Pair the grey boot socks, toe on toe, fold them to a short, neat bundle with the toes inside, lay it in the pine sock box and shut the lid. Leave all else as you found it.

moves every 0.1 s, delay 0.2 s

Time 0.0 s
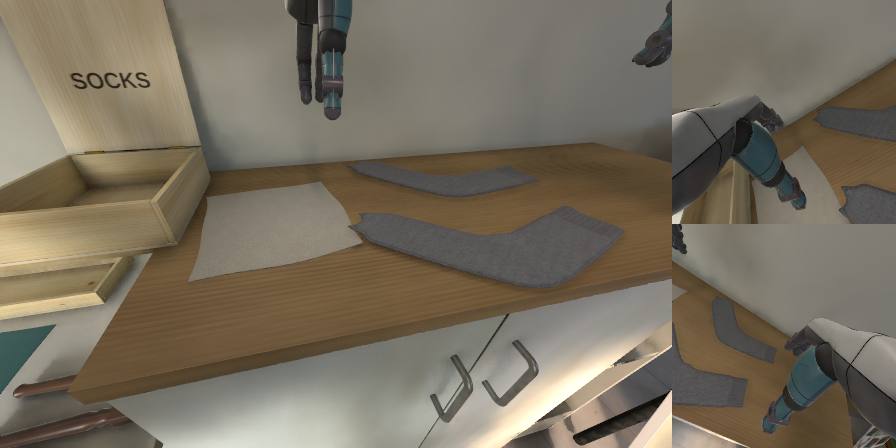C534 R609498329500600500479500598119t521486652i530630654m506630655e666490213 L496513345499600500522500403119t522514652i530370654m506370654e394485284

hold
Li499500500m500502500
Li497500500m500524498
Li494500500m500553482
Li493500499m502566454
Lm503548449
Lm502521463
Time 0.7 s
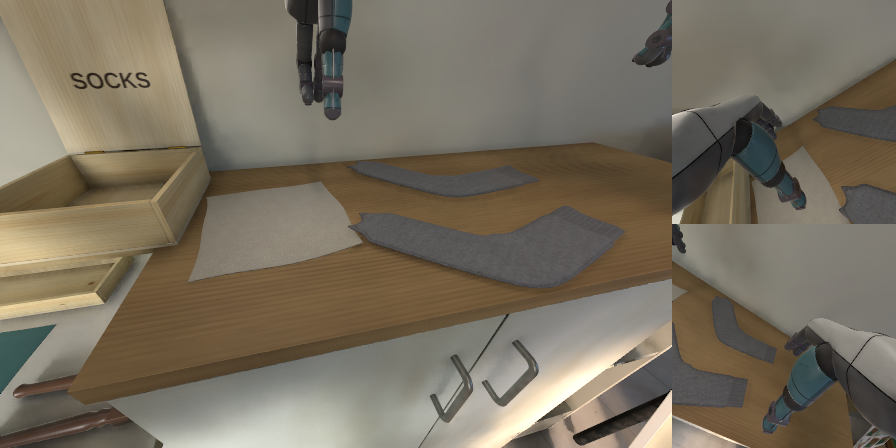C534 R609498329500600500479500598119t521486652i530630654m506630655e666490213 L496513345499600500522500403095t521514652i524372653m506424635e394485284

hold
Lm500502492
Lm500501494
Ri499500500m500498500
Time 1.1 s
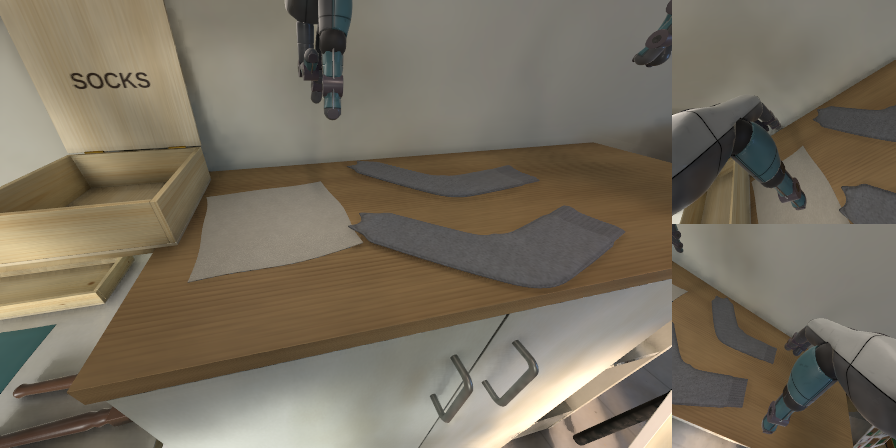C534 R609498330500600500479500598119t521486652i530630654m506630655e666490213 L496513345499600500522500403083t522514652i522374654m508445597e394485284

Ri497500500m500476498
Ri494500500m501446482
Ri493500499m502433454
Rm502452449
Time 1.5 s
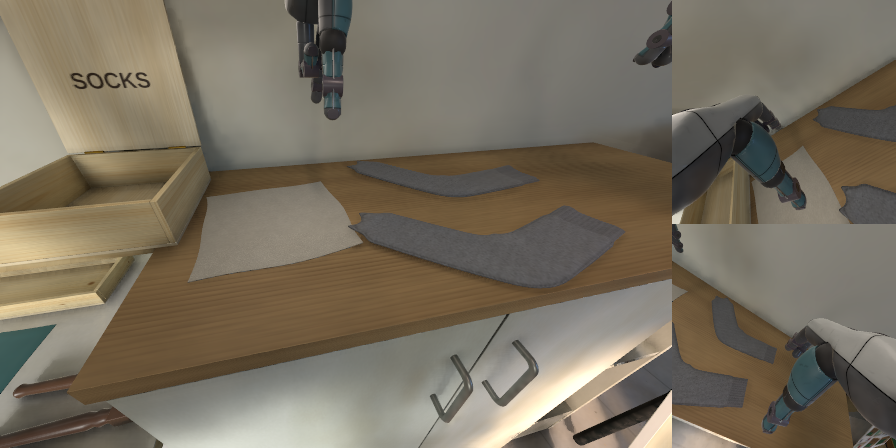C534 R609498330500600500479500598102t521486652i525629653m506588645e666490213 L496513345499600500522500403083t522514652i522374654m508446593e394485284

Rm502479463
hold
Rm501498492
Rm500500494
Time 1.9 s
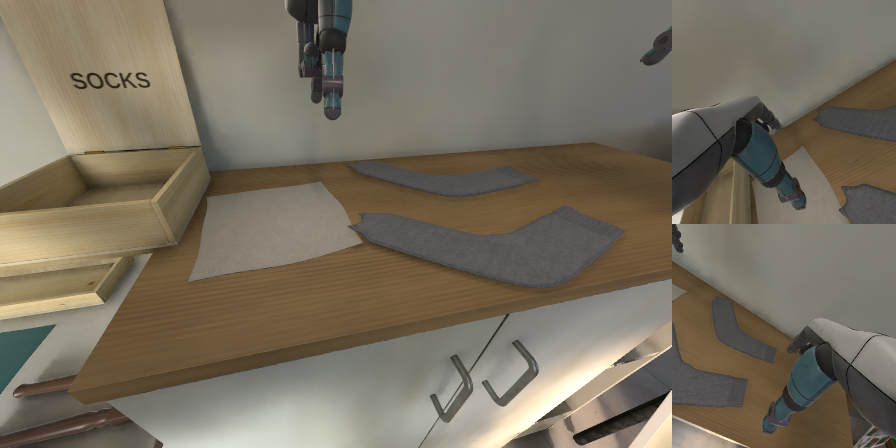C534 R609498329500600500479500598083t521486652i522625654m508554599e666490213 L496513345499600500522500403083t522514652i522374654m508446593e394485284

R500499500 L500499500
R500495499e503501503 L500495500e501504505
R500490499e505500506 L500490499e502506508
R500486500e505495506 L500486499e503502507
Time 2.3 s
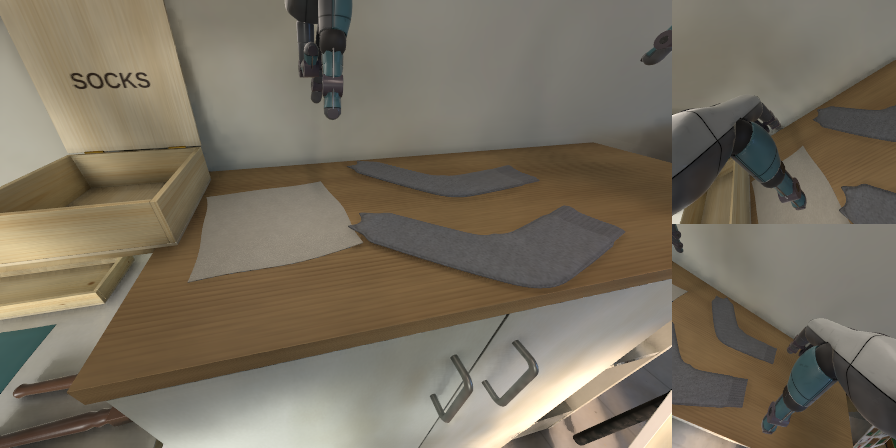C534 R609498329500600500479500598083t521486652i522625654m508554593e666491214 L496512346499600500522500403083t522514652i522374654m508446593e395486285

R501484500500500500500e504490505 L500483500e503497506
R500479499e504486504 L500479500e504493505
R500475499e503483505 L500475499e505490504
R500472500e501480505 L500473499e506488504
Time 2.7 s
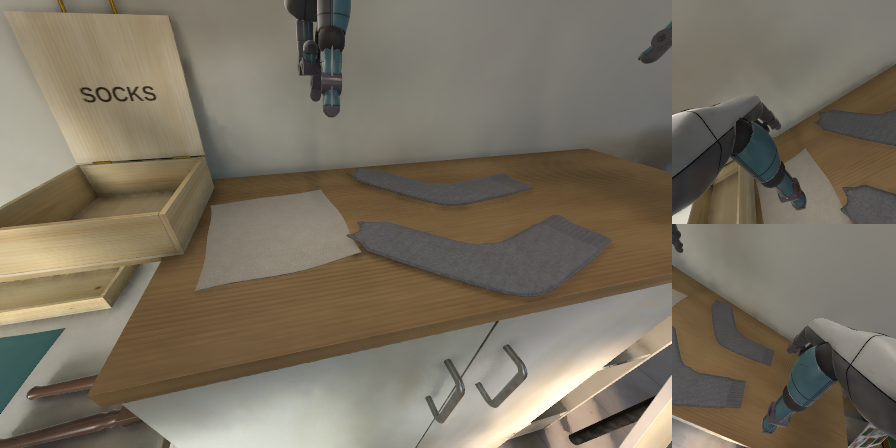C534 R608497331500600501479499598083t521486652i522625654m508555593e668494218 L495512347500600500522500403083t522514652i522374654m508446593e395493289

R500475500e501481503 L500475500e505487503
R500479500e502482502 L500478500501500500500e503487501
R500478500e502482502 L500479500e503486501
R500477500e501481502 L500477500e504485501
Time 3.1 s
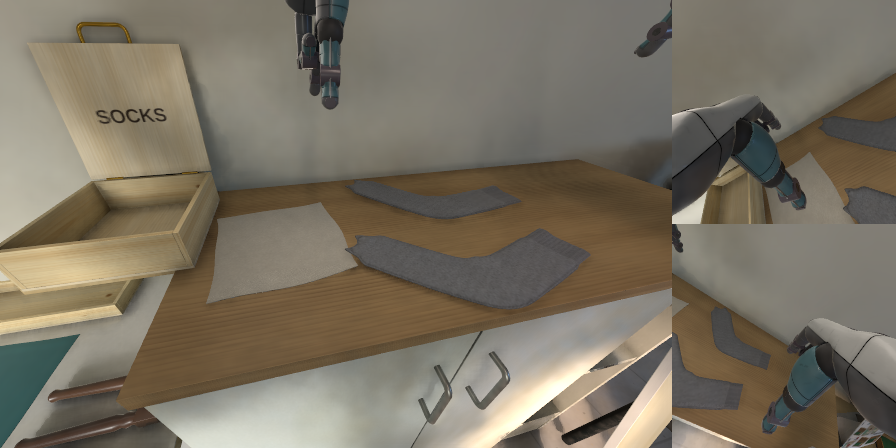C534 R608496333500600500479500598083t521486652i522625654m508555593e667496222 L495510349500600500522501402083t522514652i522374654m508446593e397498293

R500479500e501482501 L500479500e504485501
R500480500501500500500e501483500 L500480500e503485500
R500480500e501483500 L500481500e503485500
R500480499e501482500 L500480500e503485500
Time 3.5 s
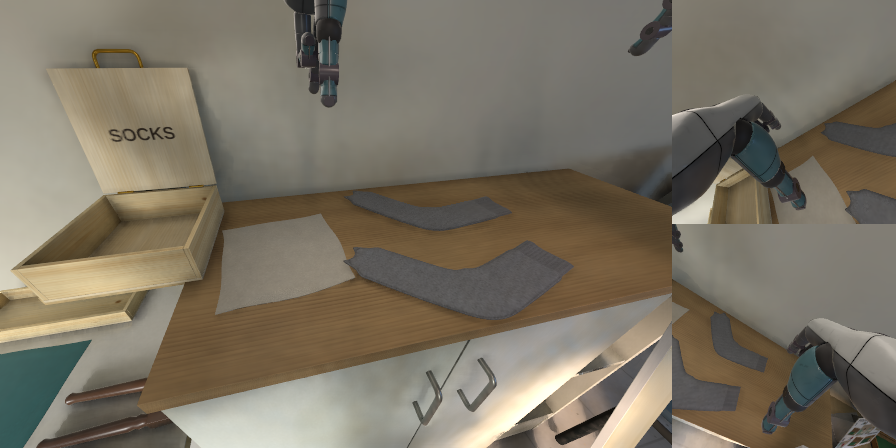C534 R608495335500600501479499598083t521486652i522625654m508555593e667497224 L494510351500600501522501403083t522514652i522374654m508446593e397500295

R500480499e501481501 L500479499e503484500
R500480499e501480500 L500479499e503483500
R500478499e501479500 L500478500e503482499
R500478500e501479500 L500478500e503482499
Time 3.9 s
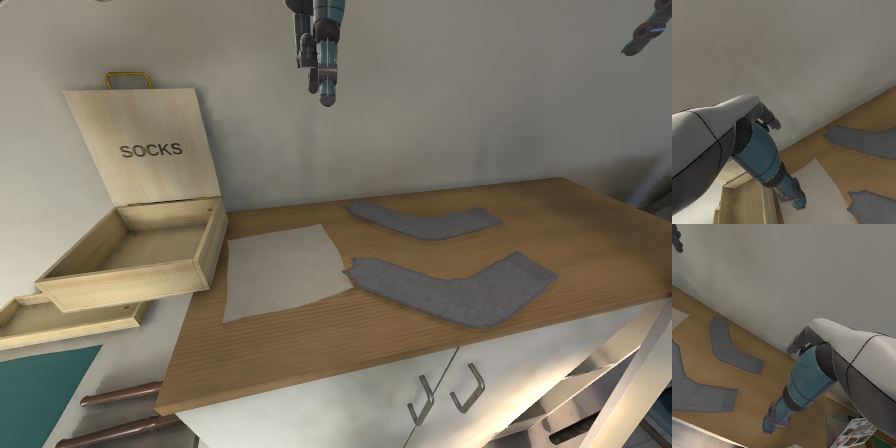C534 R607496337500600501479499598083t521486652i522625654m508555593e667496226 L494510353500600501522501403083t522514652i522374654m508446593e398501297

R500478500e501479500 L500479500e503482498
R500478500e501479499 L500478500e503482498
R500478499e501479499 L500477499501500501500e503482498
R501479499e502479498 L500478499e503482497
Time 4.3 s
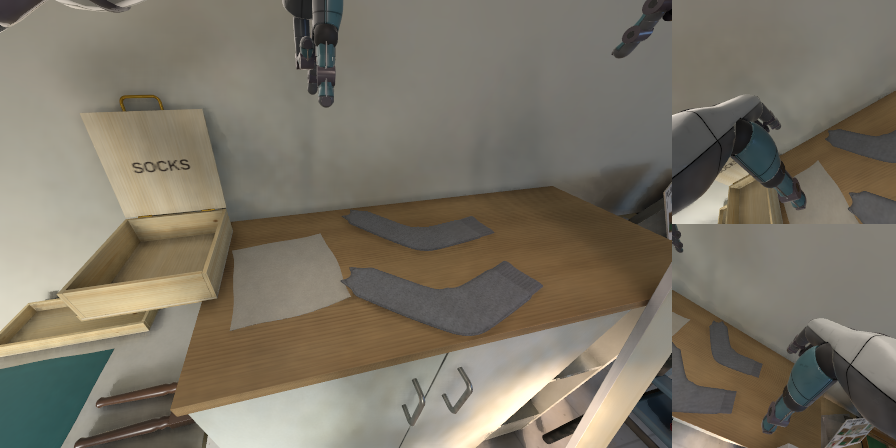C534 R606496340500600501479499598083t521486652i522625654m508555593e667497229 L493511356500600500522501403083t522514652i522374654m508446593e398504299

R501478499e502478497 L500479499e502481496
R500477499501500500500e501476497 L500478499e502480495
R499478499e501476497 L500478499e503481495
R500479499e502476496 L500478499e503481494
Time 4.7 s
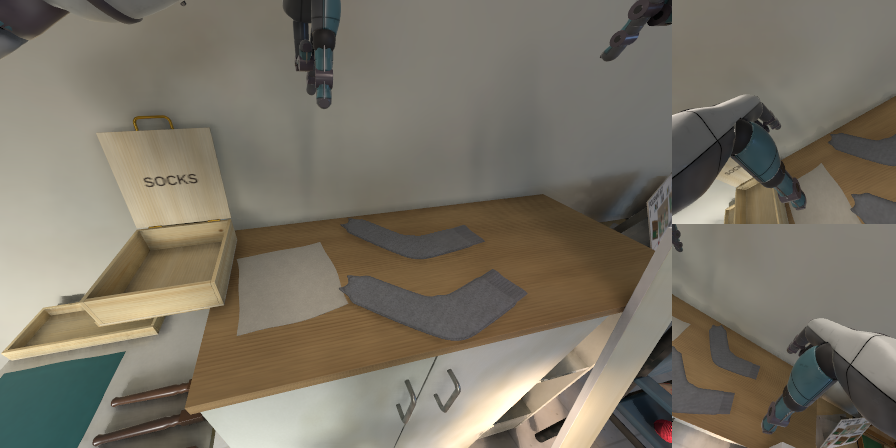C534 R605497344500600502479498598083t521486652i522625654m508555593e666499233 L492512360499600501522501403083t522514652i522374654m508446593e399507302

R500477499e501474496 L500477500e503480493
R500479500e501474495 L500479500e503481492
R500481500e501474495 L500481500e503484492
R500480500e501473494 L500481500e504484490
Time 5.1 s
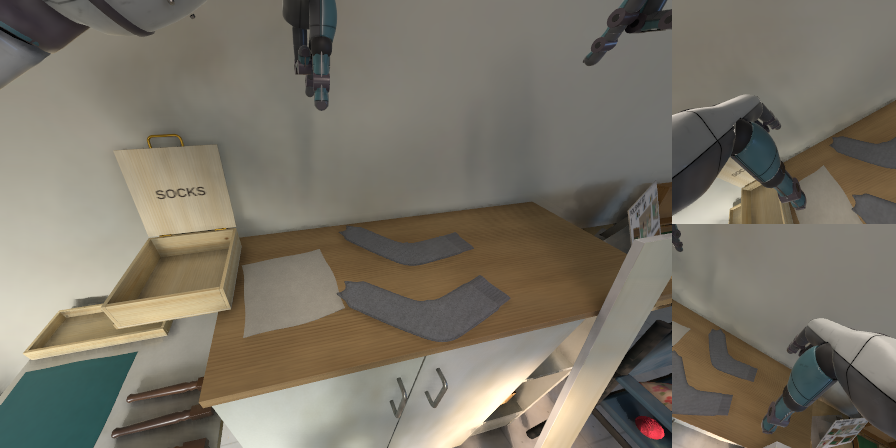C534 R604500350500600502479498598083t521486652i522625654m508555593e665499238 L491514366499600501522501403083t522514652i522374654m508446593e399510306

R500480501e500471493 L500481501e505484489
R500485502e499471493 L500486501e505487488
R500490502500500500500e499474494 L500492502e505492488
R499494503499500500500e499482497 L499496503499500499500e505499493
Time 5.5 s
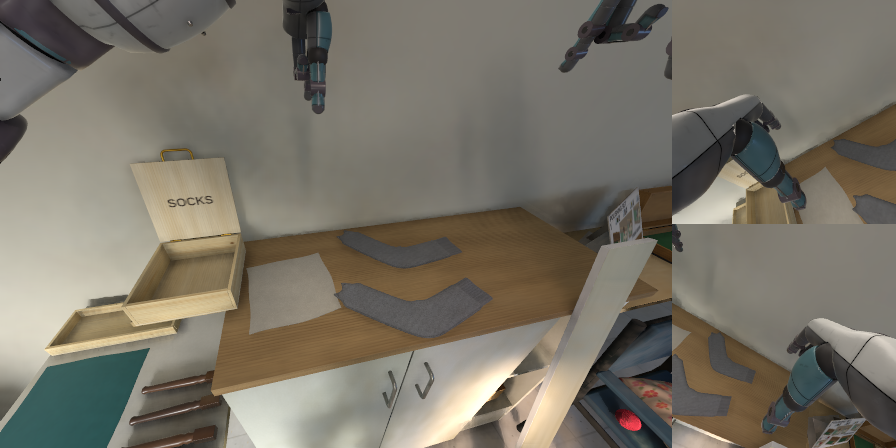C534 R602503359500600501479499598083t521486652i522625654m508554593e663496244 L489517375499600501522501402083t522514652i522374654m508446593e399513310

R499500504e499492502 L499501504e505507499
R499504505 L498506504499500500500e503511504
R500500503 L500501503
hold
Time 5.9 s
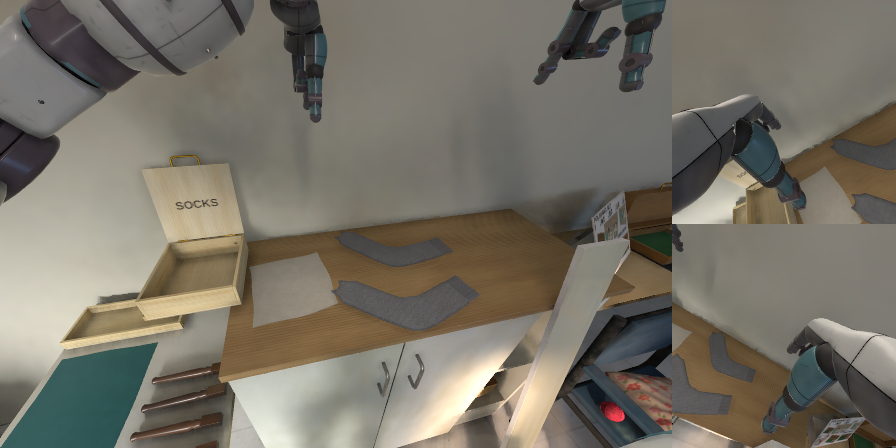C534 R601507366500600500479500598083t521486652i522625654m508554593e661495250 L487522382500600499522499402083t522514652i522374654m508446593e400520314

hold
hold
R497512497500502500500t500503501i499496501 L504509493t500497501i500504501e494493495
R494530499500504500500t500506501i499493500 L507524492500499500500t500494501i500507500e488486490
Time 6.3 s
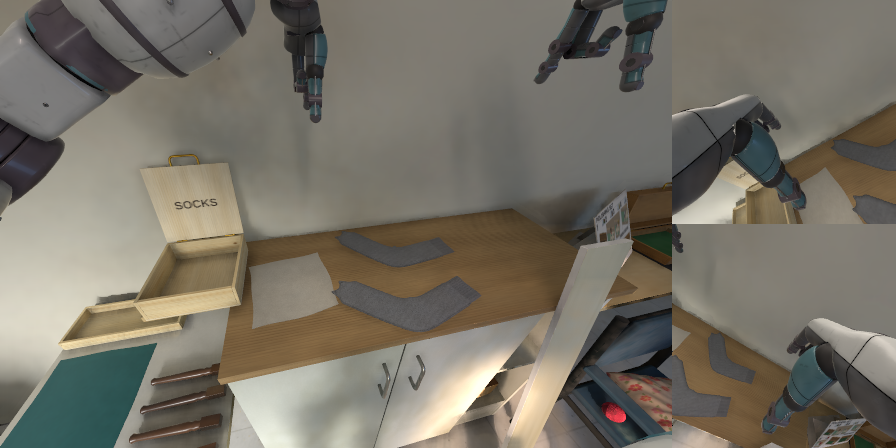C534 R601506366500600500479500598083t521486652i522625654m508554593e661495249 L488521382499600500522500402083t522514652i522374654m508446593e400519314

R493544499500505500500t500510501i500490500 L510536490t500490501i500509500e485481487
R492549498500506500500t500511500i500491499 L513540488t500489501i500508499e488488490
R492552497500507500500t500511500i500491500 L514543486500499499500t499490500i499508499e493503497
R491552497500507500500t500510500i500491500 L514543485t499490500i499510500
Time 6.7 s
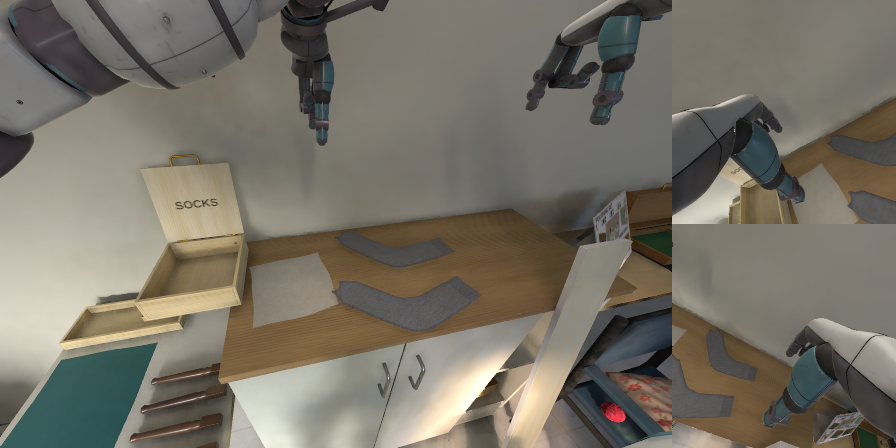C534 R598523365500600500486500599067t522497653i522614655m508554593e665504249 L492535377499600500523500403067t522504653i522385655m508446593e395514310

R491552497500506500500t500510500i500490500 L513544486t500489500i500510500
R490552498500506500500t500511500i500489500 L512544486500499500500t500489500i500511500
R490552498500506500500t500511500i500489500 L512545487t500489500i500511500
R491553498500507500500t500511500i500495500 L513545486500499500500t500490500i500505500e504519506
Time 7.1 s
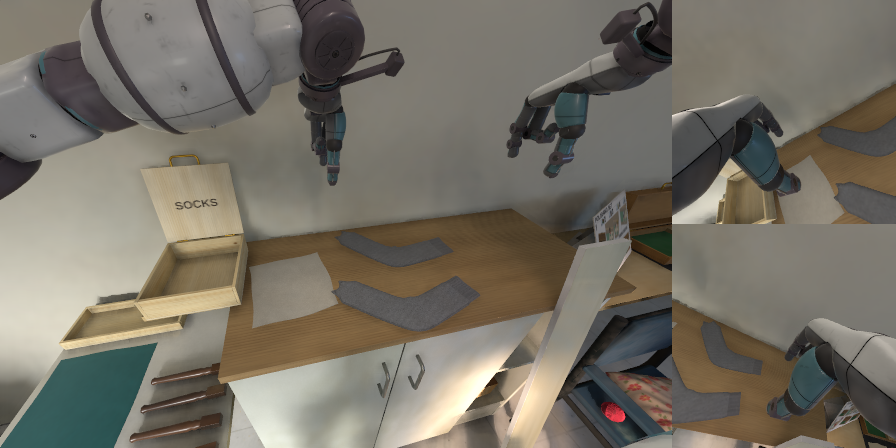C534 R594548364500600500496500600046t522511653i521600655m508554593e668513250 L498556371499600500525500403046t521489653i521400654m508446593e395522312

R492553497501507500500t500510500i500495500 L514544486t500490500i500505500e504518506
R491552497501507500500t500502500i500495500 L513543486500499500500t500498500i500505500e506520506
R491552497500506500500t501513498i502482497m500500497 L513545486t501487498i502518497m500500497e507523507
R491553498500506500500t499500500i500499500m500500501 L513545487500499500500t501500500i500501500m500500501e507523507
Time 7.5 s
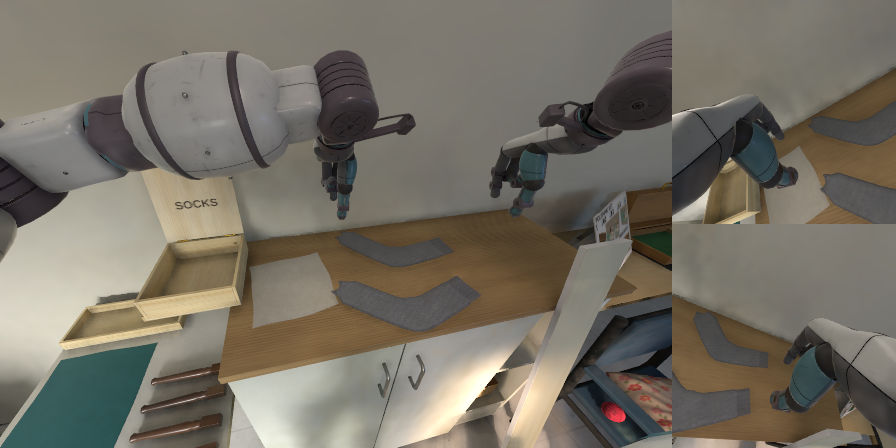C534 R590570363500600500507500600033t522520653i522592655m508554593e669517252 L503575365500600500526500403033t521480653i522407655m508446592e397531315

R491553498500507500500t500502500i500501500m500500501 L513546487t501500500i499498500m500500501e508524507
R491551498500507500500t500497501i499509501 L513543487500499500500t500503500i499492501e509523506
R493543498501505500500 L511536488t499500500e508519505
R494534498501504500500 L508529490e506516504
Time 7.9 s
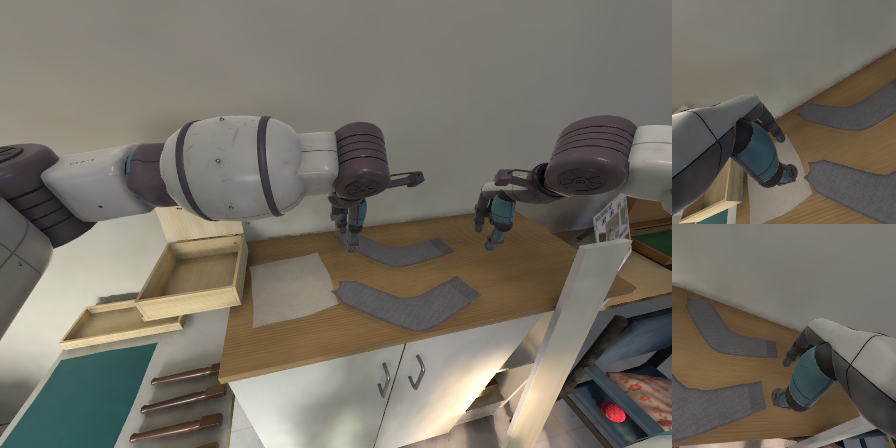C534 R587590362499600500515500599029t522523653i522591654m508554593e670526258 L508591360500600500527501404030t522478653i522408654m508446593e400540317

R496520498 L505516494e503509502
hold
R500499500500500499500
hold
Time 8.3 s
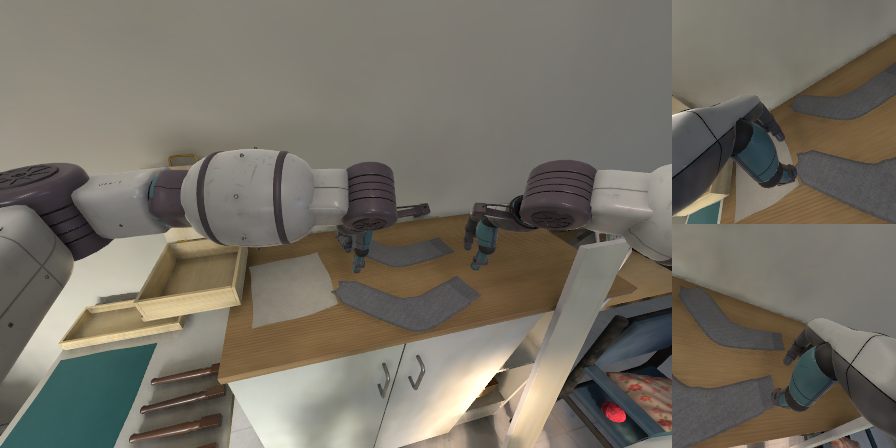C534 R585599362500600501519499598031t522523653i522593654m508554593e670532261 L510599358500600501527501404030t521477653i522407654m508446593e402545319

hold
hold
hold
R502513501 L499513501
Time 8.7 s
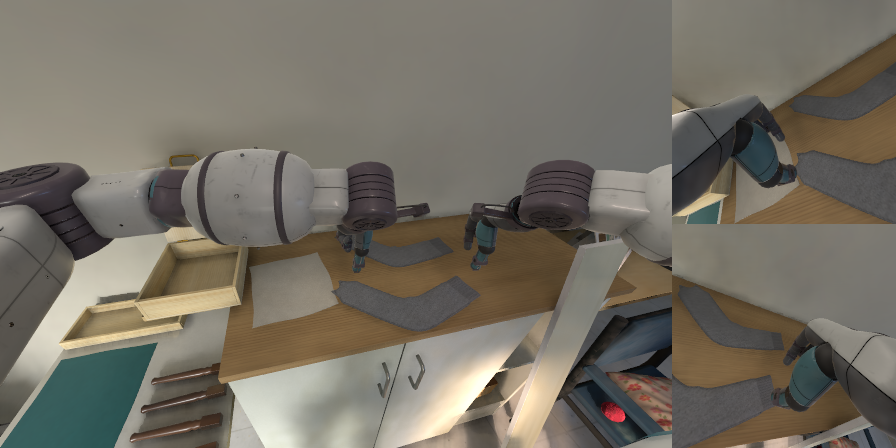C534 R585600362500600500519500598031t522523653i522593654m508554593e670532262 L510599358500600500527500404030t521477653i522407654m508446593e402545318

R503527503 L499527502501500500500
R504538504501500500500 L499539502e499521500
R504540506 L499541503501500500500e500520500
R505542505 L499542503e500521499
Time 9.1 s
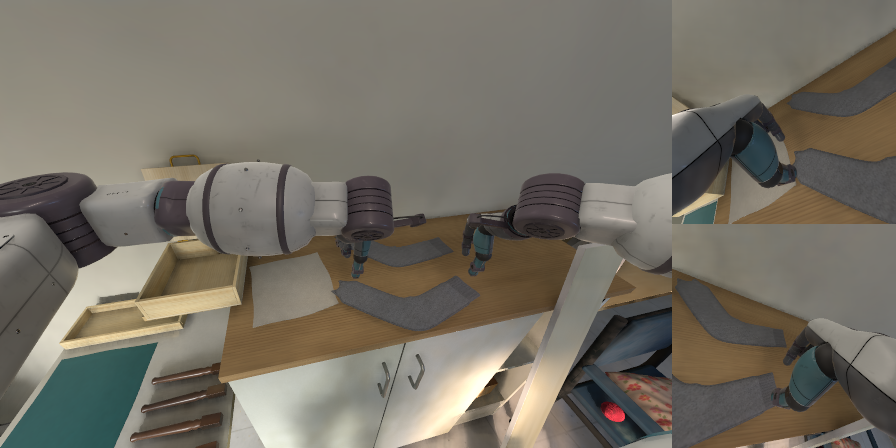C534 R586609363500600501519499598031t522523653i522593654m508554593e670535263 L510609358500600501527501404030t521477653i522407654m508446593e402550319

R504541503501500500500 L499542502501500500500e501523499
R503534502 L499534502e501519498
R502527501 L499527500501500500500e501515498
R501520501501501500500 L499520500e501511499
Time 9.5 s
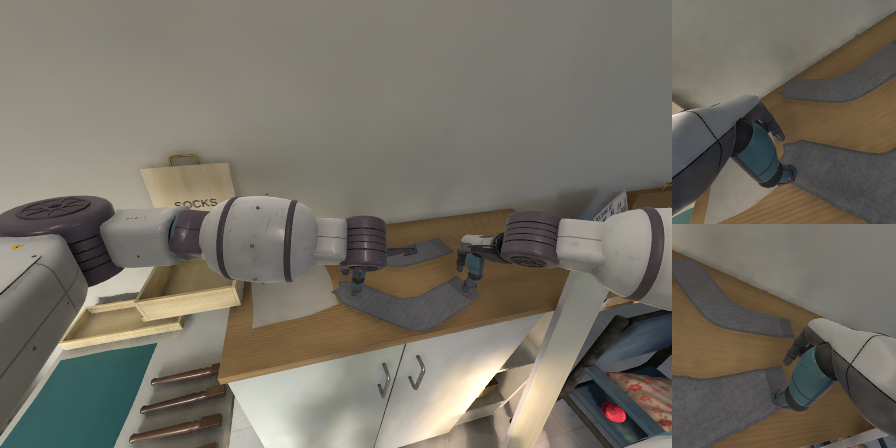C534 R588626364500600501518498598031t522523653i522593654m508554593e670542265 L510626359499600502527502404030t521477653i522407654m508446593e402559318

R500515500 L500517500e501509499
R500509500 L500509500
R500510500
Lt501502501
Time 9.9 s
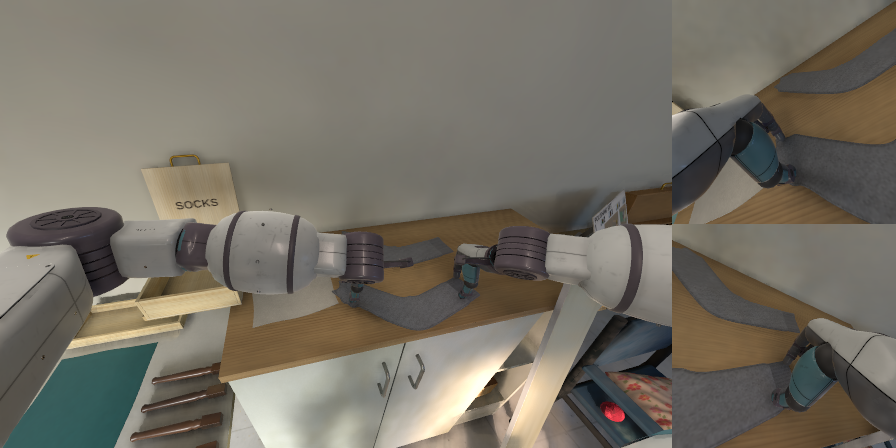C534 R588631366500600502519498598029t521524653i522593654m508554593e670547267 L510631360500600502527502404028t521475653i522407654m508446593e403562319

Rt501497501
Lt501504501
Lt501504501
R501508502t502496501 Lt501505501
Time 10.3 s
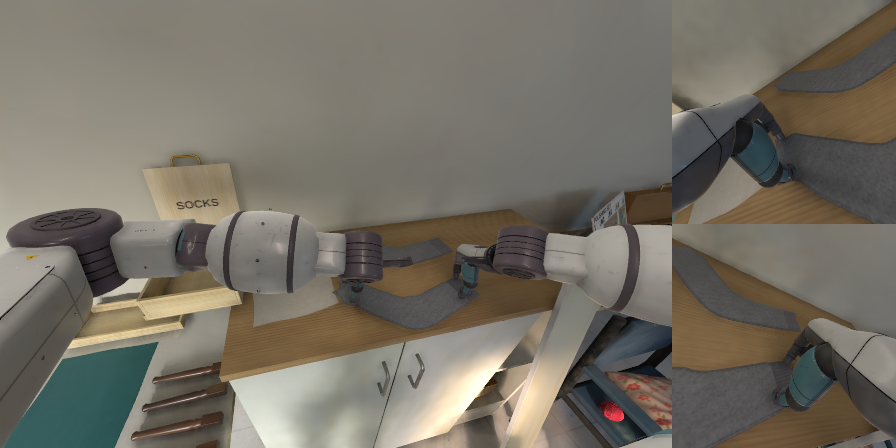C534 R588631365500600501519499598029t521525653i522593654m508554593e670547267 L510631360500600501527501404028t521475653i522407654m508446593e403562319

R501506502 L500506502
R501504502t501500501i500499500 L500504502t501501501i500501501
Rt501503500i500496500 Lt500497501i500504501
Rt500504500 Li500504500
Ri500496500 Lt500495500i500506500
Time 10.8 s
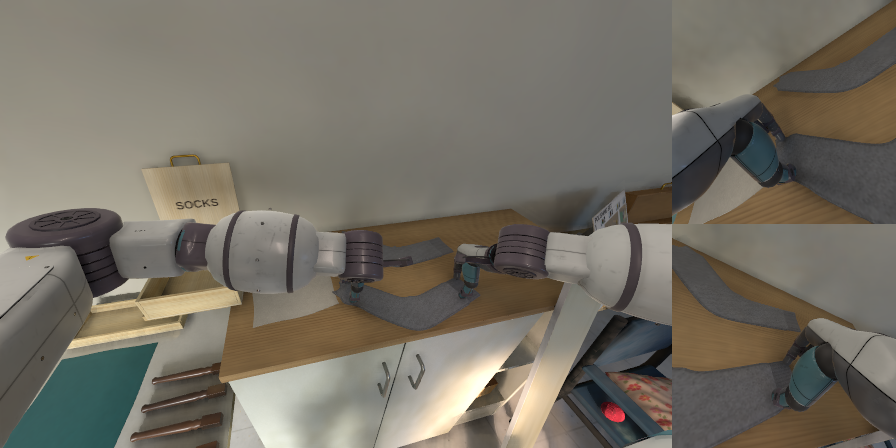C534 R588630365500600501519499598028t521524653i522591654m508554593e670546266 L510630359500600501527501404027t521475653i522409655m508446593e403562318

Rt500504500i500496500 Lt501494500i501507500
Rt500504500i500496500
Ri500496500 Li501507500
Rt501500500i500496500 Lt500499500i500506500
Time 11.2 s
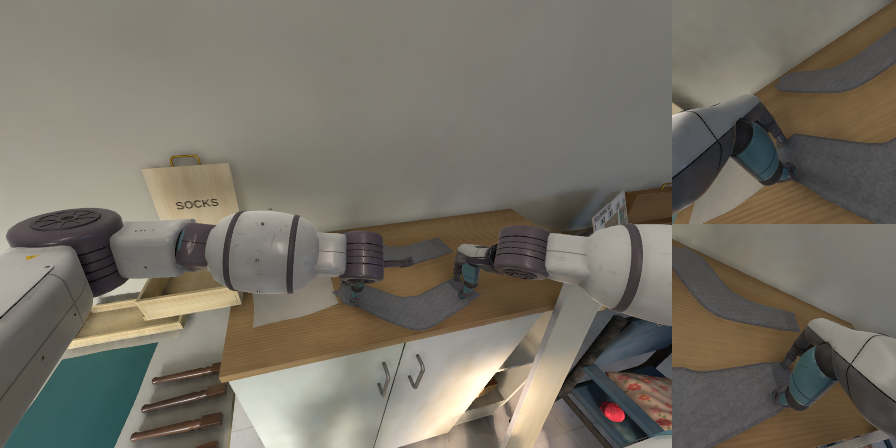C534 R588630365500600501519499598025t521525653i522588655m508554593e670546266 L510630359500600501527501404022t521474654i523415655m508446593e403562319

Ri501496500 Li500506500
Ri501496500 Li501506500
Ri500496500 Li501507500
R500505501i500496500 Li501507500
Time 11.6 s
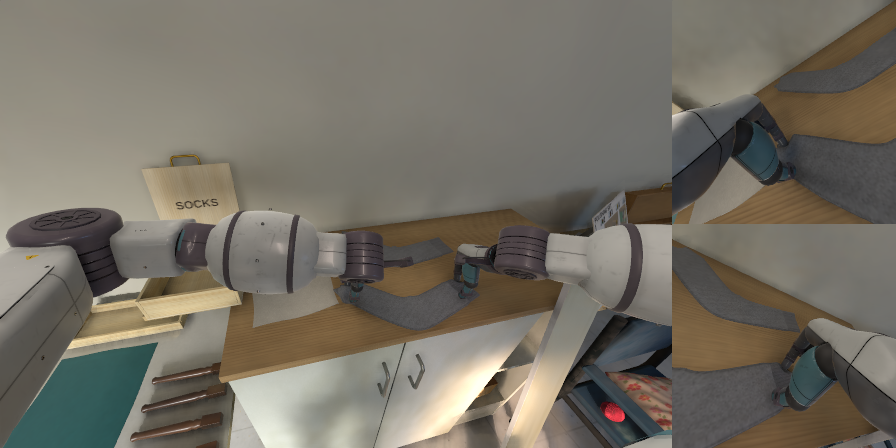C534 R588630365500600502519498598024t521524653i523583655m508554593e670546266 L510630360500600501527501404019t521474654i524423655m508446593e403562318

Ri500496500 Li501507500
Ri500496500 Li501507500
Ri500496500 Li501507500
Ri500496500 Li501507499
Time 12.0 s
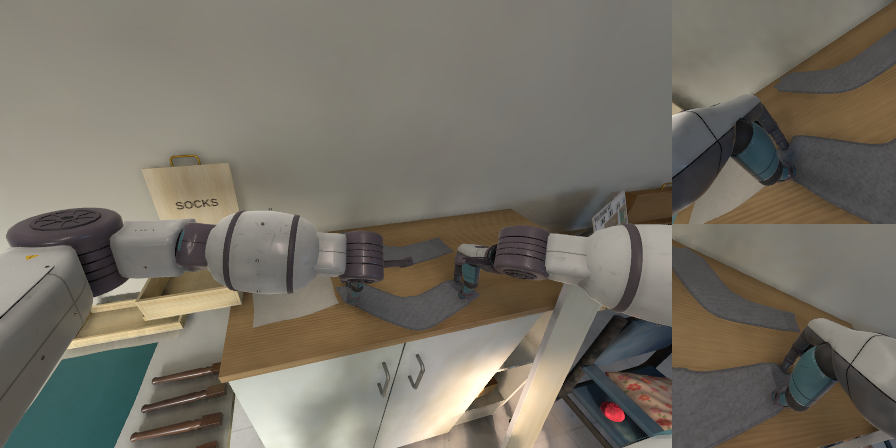C534 R588630365500600502519498598021t521524653i523578655m508554593e670546266 L510630360500600502527502404015t521474654i525431656m508446593e403562318

Ri500495500 Lt501495500
Ri500495500 Lt502479496i503516494m500500498
Ri500495500 Lt503465491i505528487m500501496
Ri500495500 Lt505458485i507534480
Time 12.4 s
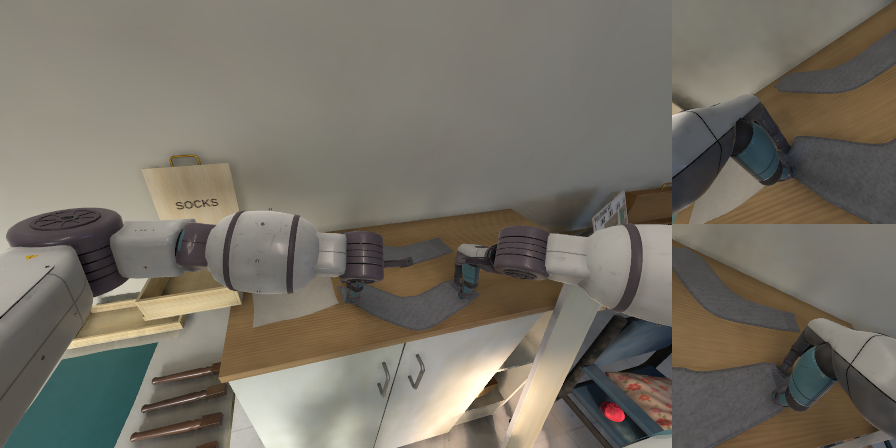C534 R588630365500600502519498598019t521524653i524573655m508554593e670546266 L510630360500600502527502404006t521470653i526440654m508446592e403562318

Ri501495500 Lm501500496
Ri501494500 Lt505463486i507532481m501500496
Ri501494499 Lm500500496
Ri501494499 Lt505463486m500500496
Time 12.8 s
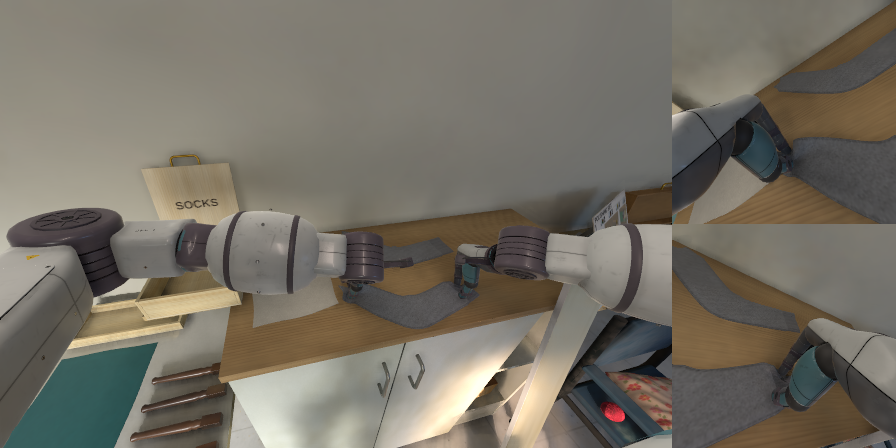C534 R588630365500600502519498598016t521524653i525567656m508554593e670546266 L510630360500600502527502404000t521462652i526442653m509447586e403562318

Rt501511499i501492497m500500499 Lt505462485m500500496
Rt502525495i503480492m500500496 Lm500500496
Rt504538489i506469484 Lm500499497
Rt504535488i505471483m500500496 Lm500499498
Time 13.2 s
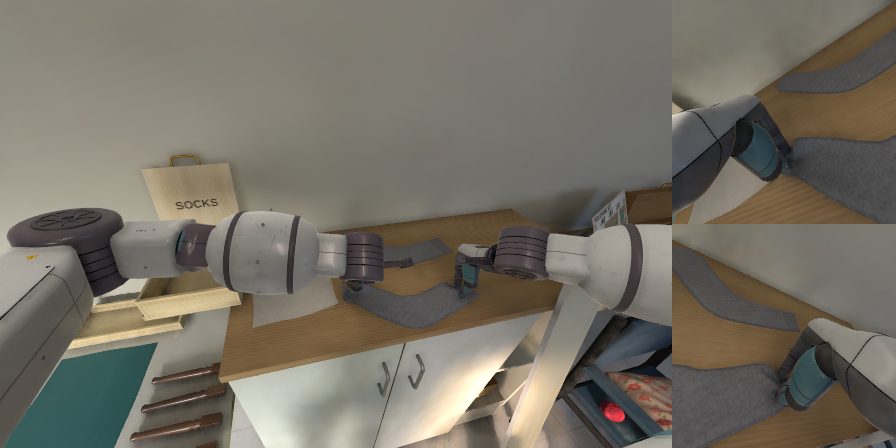C534 R588630365500600502519498598002t522533652i528556652m508554592e670546266 L510630360500600502527502404000t521461652i526442653m509447582e403562318

Rt504534488i504472483m500500496 Lm500499498
Rt504534488m500500496 Lm500498498
Rt505535487m500500496
Rt506535487i506472482m500500496
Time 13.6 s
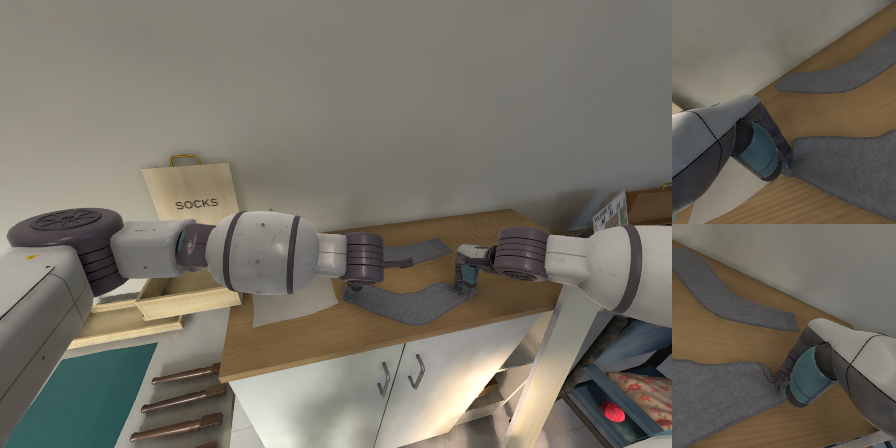C534 R588631365500600502519498598000t520538652i527554651m508555585e670546266 L510630360500600502527502404000t521461652i526442653m509444579e403562318

Rm500500496
Rt506535486m500500496
hold
Rm500501498
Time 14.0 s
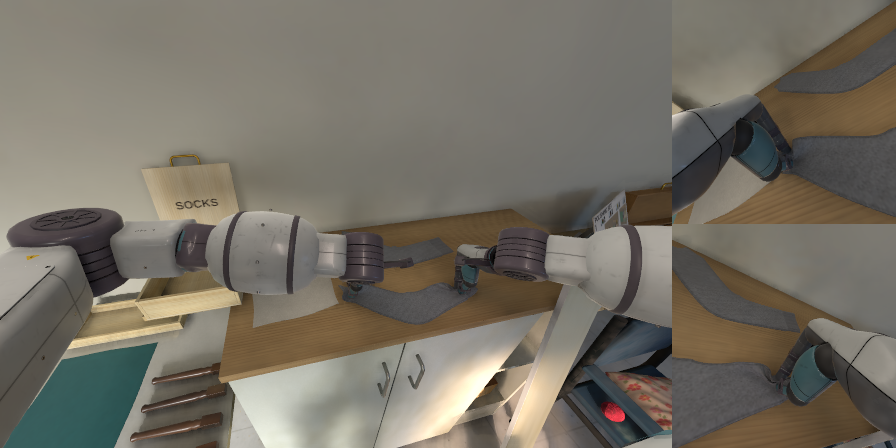C534 R588631365500600502519498598000t519540652i527554652m509555580e670546266 L510630360500600502527502404000t521461652i526442653m509444578e403562318

hold
Rm500501499
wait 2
R500500501 L500501501
R499486501499499500500 L501487501499500500500
R497471501498500500500 L503471503498500500500
R495459503497501500500 L503459507498501500500e502475503
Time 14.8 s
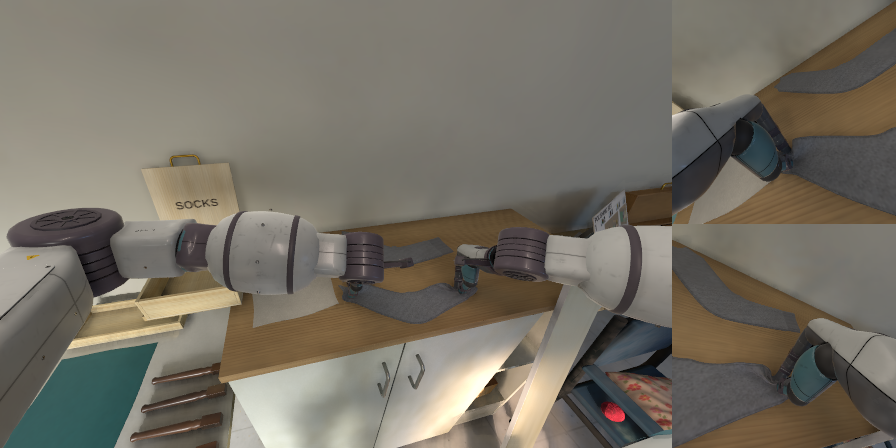C534 R588630364500600502519498598000t518541651i527554651m508556579e670545266 L510630359500600502527502404000t521461652i526442653m509444578e403561318

R494459505495502500500 L502459511496502500500e502473503
R493461510494503500500 L501461520494504500500e501475502
R492464514493505500500 L501463528493505500500
R491469518491506500500 L500467534492506500500
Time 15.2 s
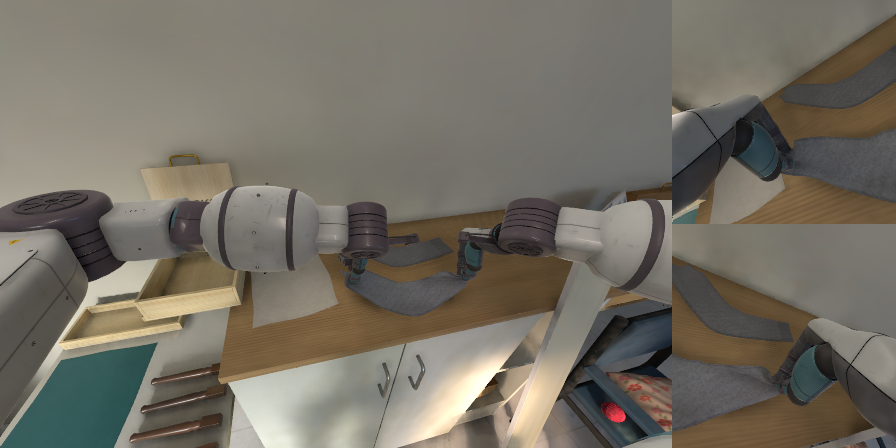C534 R586613366500600497521503598000t517541651i527554651m508556579e669550268 L511614363500600498525498403000t521461652i526442653m509444578e403551319

R491472519490506500500 L500471535491506500500
R490475517491506499500 L500475532491506500500
R490478514492505499500 L500478525493505499500
R493487508 L499487514
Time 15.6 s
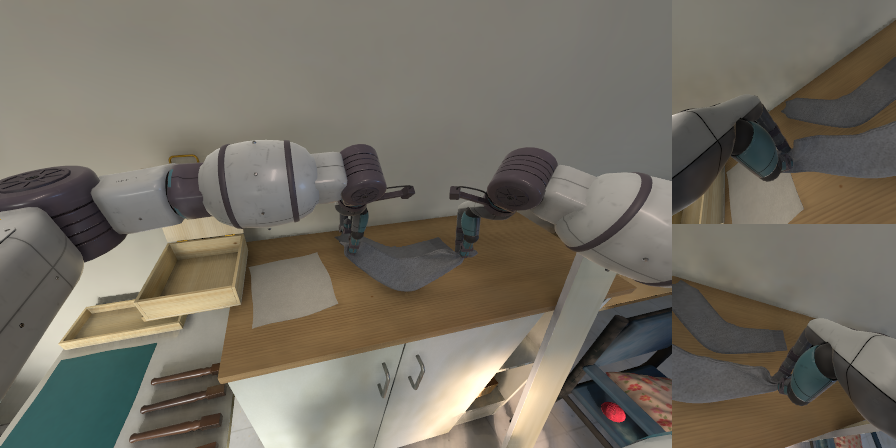C534 R582600372498599486529514595000t517542651i527554651m508556579e659574284 L511600375498599485517486403000t521461652i526442653m509444578e406544320

R497495502 L500496504
hold
R500500499500500499500
R500501500 L500501500
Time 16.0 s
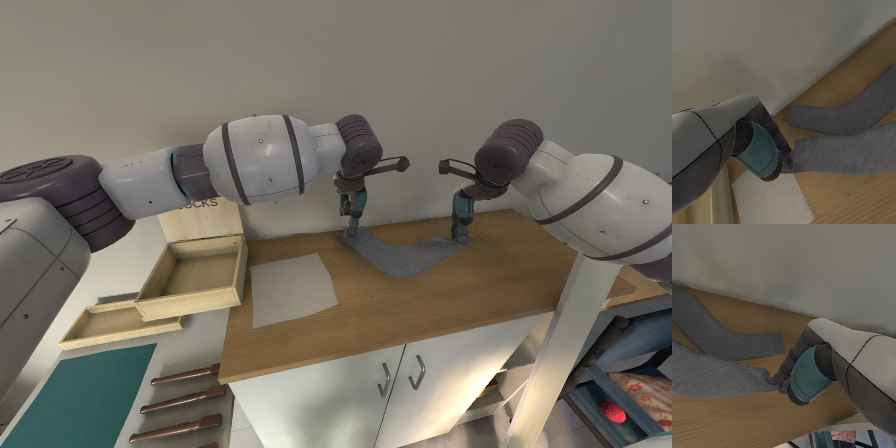C534 R580595374498598481532519593000t517542651i527553651m508556579e655578290 L511595380499598481514481403000t521461652i526442653m509444578e408543321

hold
hold
hold
hold
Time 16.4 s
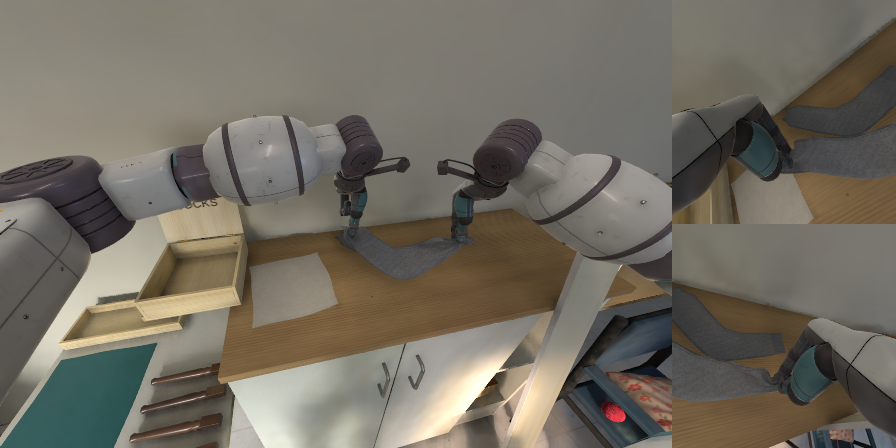C534 R580595374498598481532519593000t517542651i527553651m508556579e654578291 L511595380499598481514481403000t521461652i526442653m509444578e407543320

L500501500
hold
hold
hold
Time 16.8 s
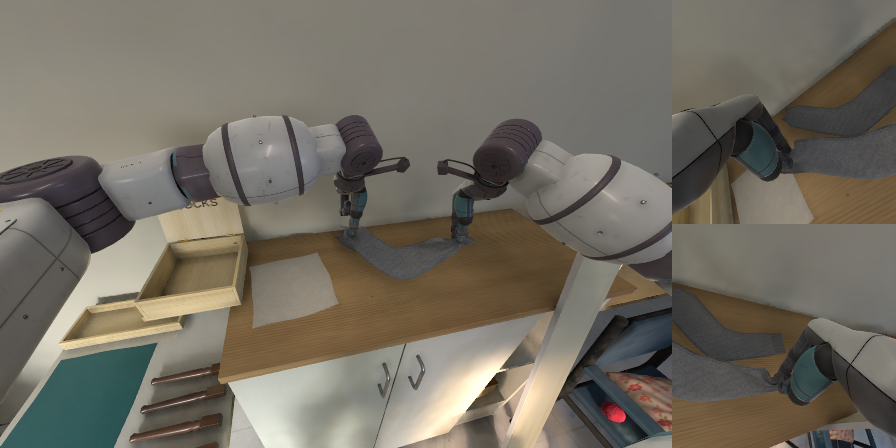C534 R580595374498598481532519593000t517542651i527553651m508556579e654578291 L511595381499598481514481403000t521461652i526442653m509444578e407543321

hold
R500512503 L500512503e501502500
R501524507 L501524506
R501533511 L501533510
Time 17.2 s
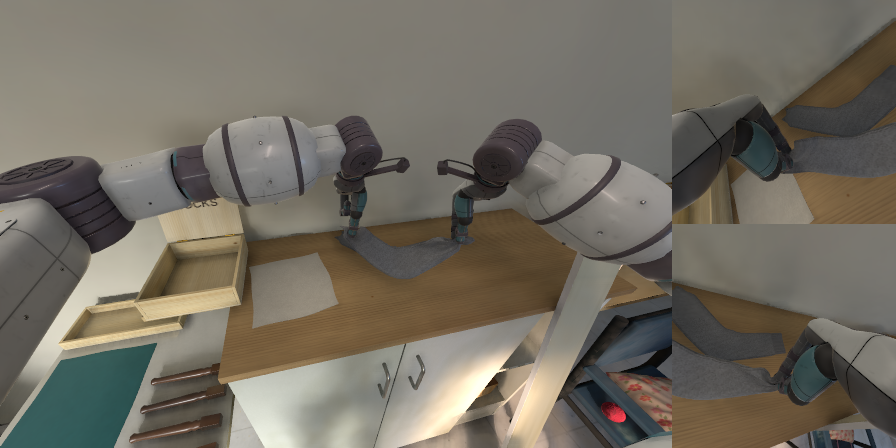C534 R580595375498598481532519593000t517542651i527553651m508556579e654578291 L511596381499598481514481403000t521461652i526442653m509444578e408543320

R502533515 L501533515
R502531520 L502532521
R502528525 L502529524
R502524529 L502524529e515510504
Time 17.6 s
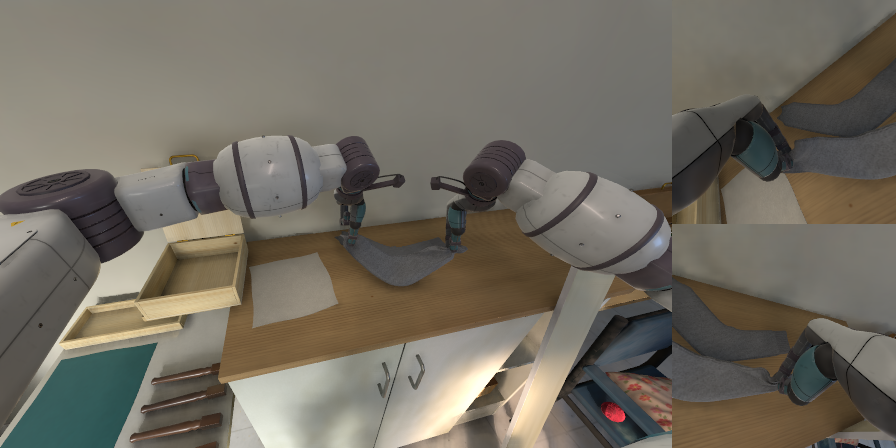C534 R580608380499598480532519593000t517542651i527553651m508556579e653583290 L511609386499598480514481403000t521461652i526442653m509444578e410551322

R502520532 L503520533e517506505
R503516534 L503516534
R503516533 L503517532
R503514532 L503515531501500500500
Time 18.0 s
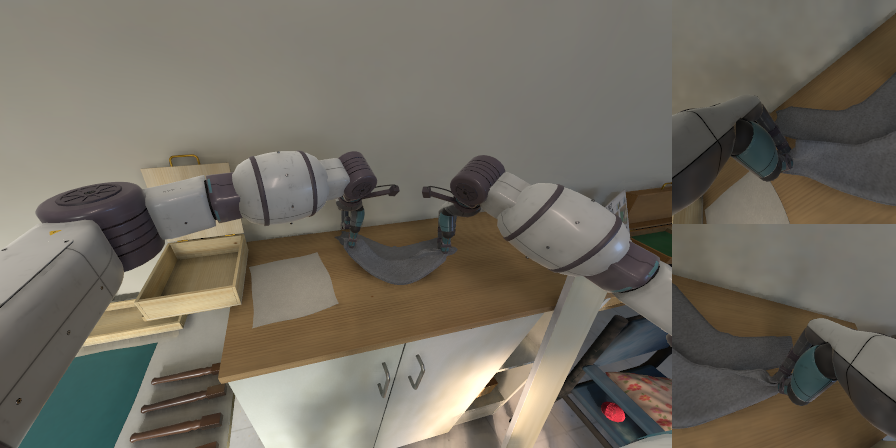C534 R581618392498598480532520593000t517542651i527553651m508556579e647590296 L512618399498598480514481403000t521461652i526442653m509444578e417555324

R503514529 L503514529
R502515523 L502515523
R501515517 L501515517
R501510509 L500511509
